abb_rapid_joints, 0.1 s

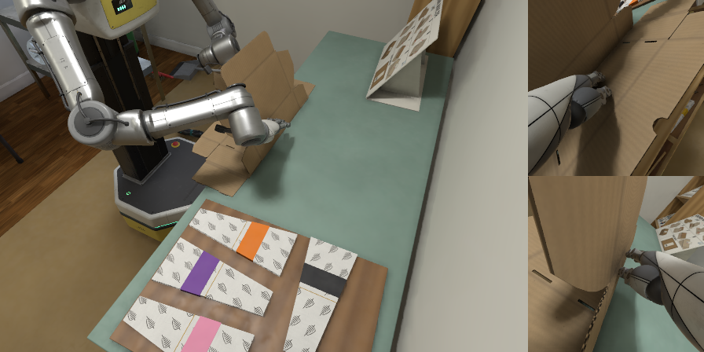R joints 43 36 -39 86 87 -71 -53, 642 -131 830, -1 9 -100, 0 100 9, 44, tips 29 99 107, 30 154 106, 5 165 110, -19 157 105. L joints 15 24 -55 119 2 -76 40, 484 36 785, 3 -1 -100, -90 44 -3, 40, tips 30 -104 102, 29 -155 104, 6 -165 110, -19 -156 105. Torso joints 750. Base. Camera 948 -753 1525, -29 58 -76, 90 44 0
T_ROB_R: MoveAbsJ [42.7,36.2,-39.4,86.1,87.1,-70.9,-52.7], vmax, fine, tool0;
T_ROB_R: g_MoveTo 44.4;
T_ROB_R: Set_thumb [29.0,99.1,107.1];
T_ROB_R: Set_index [29.9,154.1,105.9];
T_ROB_R: Set_middle [4.8,165.4,110.3];
T_ROB_R: Set_ring [-18.9,156.7,105.2];
T_ROB_L: MoveAbsJ [15.4,24.0,-55.0,119.4,1.8,-75.8,40.2], vmax, fine, tool0;
T_ROB_L: g_MoveTo 40.3;
T_ROB_L: Set_thumb [30.2,-103.7,102.0];
T_ROB_L: Set_index [28.9,-155.0,104.2];
T_ROB_L: Set_middle [6.4,-165.4,110.4];
T_ROB_L: Set_ring [-19.2,-156.2,105.1];
Set_torso [750.2];
Set_base [0.0,0.0,0.0];

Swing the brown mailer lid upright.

T_ROB_R: MoveAbsJ [43.7,32.9,-36.0,77.1,92.2,-69.8,-60.7], vmax, fine, tool0;
T_ROB_R: g_MoveTo 47.6;
T_ROB_R: Set_thumb [28.5,96.0,109.7];
T_ROB_R: Set_index [28.9,154.5,104.6];
T_ROB_R: Set_ring [-19.0,155.9,105.7];
T_ROB_L: MoveAbsJ [17.2,23.4,-54.7,117.5,7.0,-79.6,39.7], vmax, fine, tool0;
T_ROB_L: g_MoveTo 25.3;
T_ROB_L: Set_thumb [30.2,-102.7,103.0];
T_ROB_L: Set_index [29.1,-154.5,104.3];
T_ROB_L: Set_middle [5.3,-138.7,132.0];
T_ROB_L: Set_ring [-19.0,-155.6,105.4];
Set_base [0.1,0.1,0.0];
